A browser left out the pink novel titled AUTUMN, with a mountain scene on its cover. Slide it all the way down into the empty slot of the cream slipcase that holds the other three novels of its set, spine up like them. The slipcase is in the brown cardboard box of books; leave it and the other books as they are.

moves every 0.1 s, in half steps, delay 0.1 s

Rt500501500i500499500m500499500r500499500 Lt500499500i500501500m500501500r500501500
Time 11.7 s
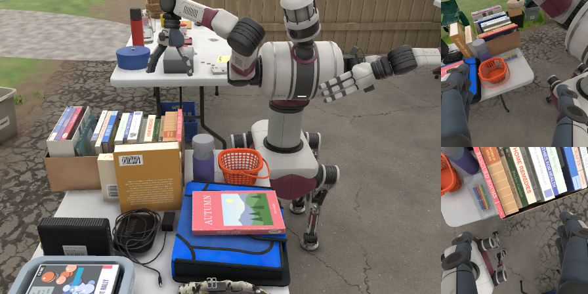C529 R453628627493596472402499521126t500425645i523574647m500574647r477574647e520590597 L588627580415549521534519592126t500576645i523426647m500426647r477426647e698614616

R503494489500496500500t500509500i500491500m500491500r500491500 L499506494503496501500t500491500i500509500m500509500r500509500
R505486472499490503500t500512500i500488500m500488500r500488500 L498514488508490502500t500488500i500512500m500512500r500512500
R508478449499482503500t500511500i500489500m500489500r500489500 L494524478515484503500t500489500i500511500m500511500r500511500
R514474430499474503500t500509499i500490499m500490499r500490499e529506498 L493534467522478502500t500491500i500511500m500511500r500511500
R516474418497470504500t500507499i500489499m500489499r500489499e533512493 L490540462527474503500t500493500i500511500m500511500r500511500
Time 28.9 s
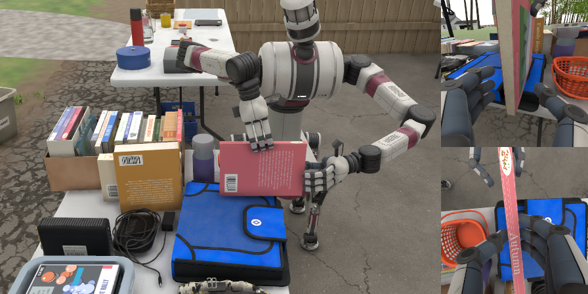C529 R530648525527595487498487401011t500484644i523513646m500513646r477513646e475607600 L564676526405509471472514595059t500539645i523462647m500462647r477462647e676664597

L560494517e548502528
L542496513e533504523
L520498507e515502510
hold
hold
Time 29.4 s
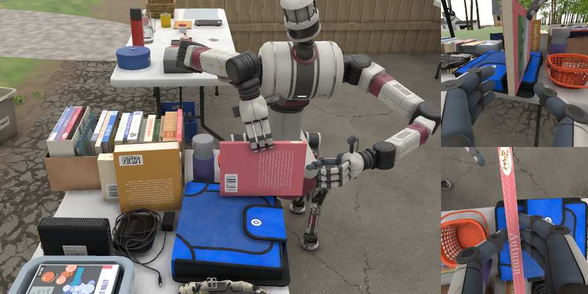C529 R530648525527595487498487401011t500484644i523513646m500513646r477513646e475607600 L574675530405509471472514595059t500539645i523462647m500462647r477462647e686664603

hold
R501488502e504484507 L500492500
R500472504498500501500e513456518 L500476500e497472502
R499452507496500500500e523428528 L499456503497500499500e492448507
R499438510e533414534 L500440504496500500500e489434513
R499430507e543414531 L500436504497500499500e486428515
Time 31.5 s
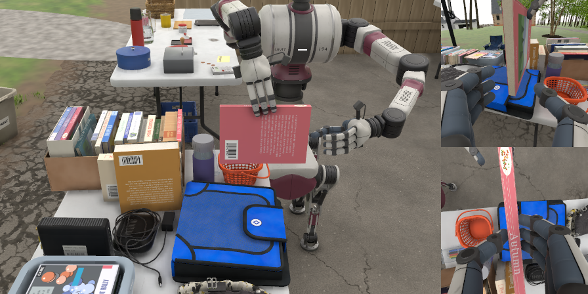C529 R530619524527596487498487401011t500484644i523513646m500513646r477513646e506572611 L574646529405509472473513595059t500539645i523462647m500462647r477462647e668623614

R497488504
R494474506501504502500
R488448516501510502500
R477424529502514503500
R463416539505518504500
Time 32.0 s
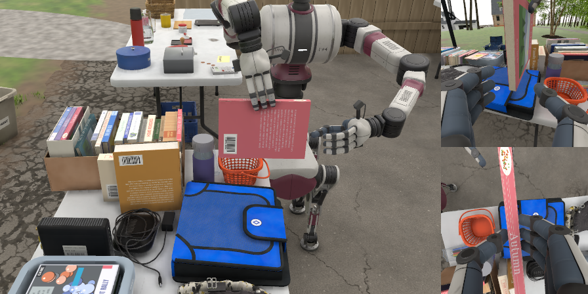C529 R529613526525596486495487401011t500484644i523513646m500513646r477513646e506569612 L574646529405509472473514595059t500539645i523462647m500462647r477462647e669623614

R445426545503522505500
R431440548503524505500
R420452554503524505500
R416464554503524505500
R410476553504524507500 L500500500
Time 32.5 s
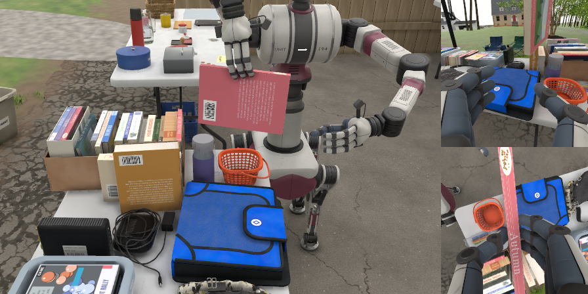C529 R513596538518597484475489404011t500484644i523513646m500513646r477513646e497555624 L574645530404509472473514595059t500539645i523462647m500462647r477462647e668623614

R408484552504524507500t500525487
R405492551501526506500
R404496550501526506500
R403500548501528506500e454490549
R404504545501528506500e455496546
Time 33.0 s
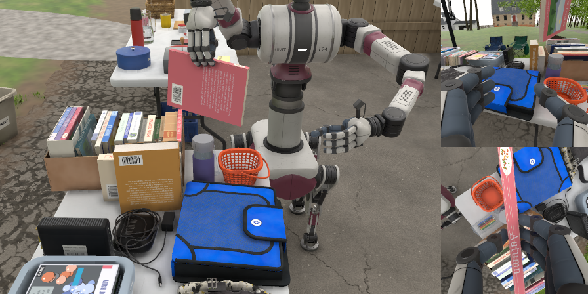C529 R485593552508598483452489413011t500484644i523513646m500513646r477513646e481547642 L574645530404509472473514595059t500539645i523462647m500462647r477462647e668623614

R405506544501528506500e434518542
R405506542499528507500e404548538
R402510542499528507500e401564535
R399510541498528505500e416564531
R403512539497528506500e431562528
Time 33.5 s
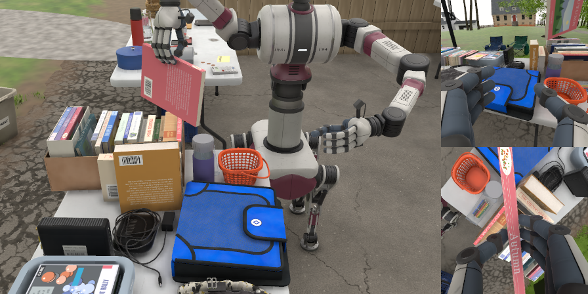C529 R458596563498598481431485429011t500484644i523513646m500513646r477513646e458559653 L574645530405509472473514595059t500539645i523462647m500462647r477462647e669623614

R403514536498530508500e443558525
R401516535497530506500e453552522
R400516534497530506500e462550522
R400516531495530507500e469542518
R401516528495530507500e475538516
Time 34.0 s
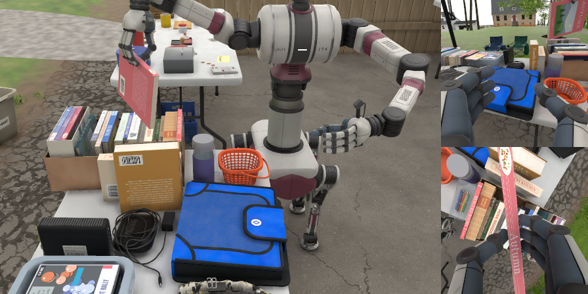C529 R433601572489597480417480448011t500484644i523513646m500513646r477513646e447571658 L574645530405509472473514595059t500539645i523462647m500462647r477462647e669623614

R401516528495530507500e477542508
R402516526495528507500e480544502
R406516521492528507500e483540498
R411514518492526507500e489530492
R421512515494522506500e497518495
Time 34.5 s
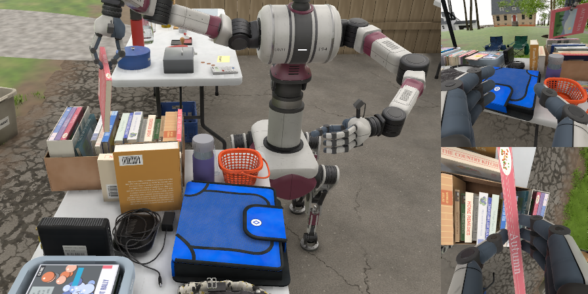C529 R404606579478595478407473477011t500484644i523513646m500513646r477513646e440584660 L574645530405509472473514595059t500539645i523462647m500462647r477462647e669623614

R434510510496520505500e502510492
R448504506496516505500e504504491
R459502505496512505500e503496489
R470500501497508504500
R479500500497506504500
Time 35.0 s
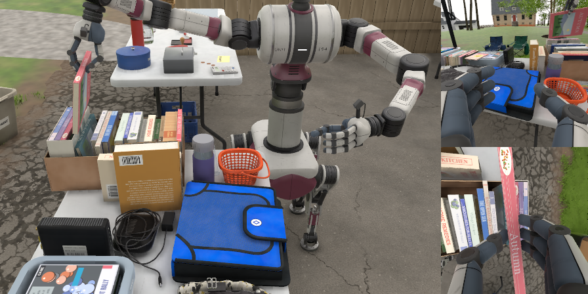C529 R389609581473594478405470492011t500484644i523513646m500513646r477513646e441585658 L574645530405509472473514595059t500539645i523462647m500462647r477462647e669623614

R489498501
R494498501499502503500
hold
hold
hold
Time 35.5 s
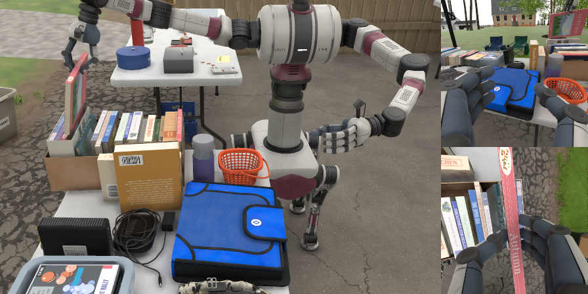C529 R385610581470593478405469495011t500484644i523513646m500513646r477513646e441585657 L574645530405509472473514595059t500539645i523462647m500462647r477462647e669623614

hold
R501496502
hold
hold
R501494502
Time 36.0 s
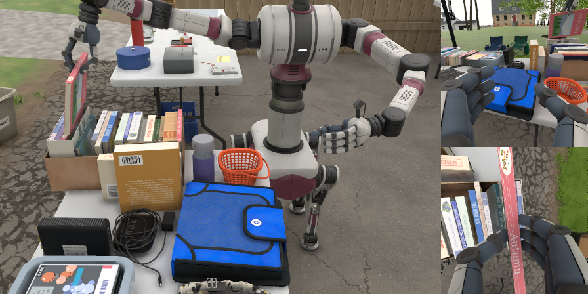C529 R385610581470593478405468495011t500484644i523513646m500513646r477513646e441585657 L574645530405509472473514595059t500539645i523462647m500462647r477462647e669623614

hold
R503496501
hold
hold
R501500502500502500500
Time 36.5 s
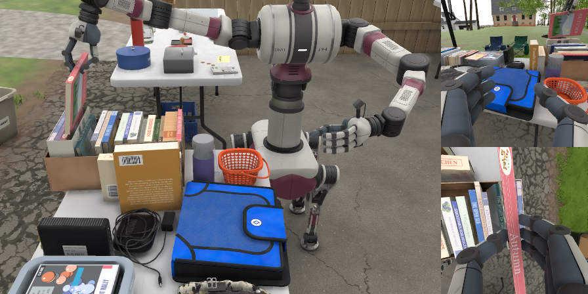C529 R385610581470593478405468495011t500484644i523513646m500513646r477513646e441585657 L574645530405509472473514595059t500539645i523462647m500462647r477462647e669623614

R502504499
R502506499
R502506499
R503504501
R503502501
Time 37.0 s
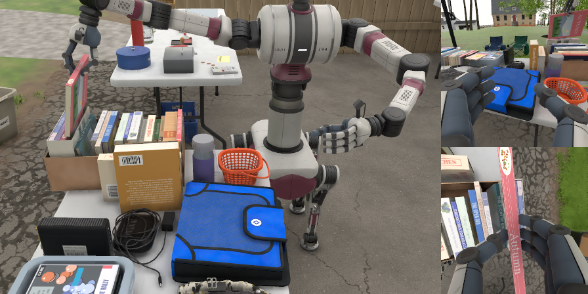C529 R386612581470593478405469496011t500484644i523513646m500513646r477513646e441586658 L574645530405509472473514595059t500539645i523462647m500462647r477462647e669623614

hold
R500498500
hold
hold
hold
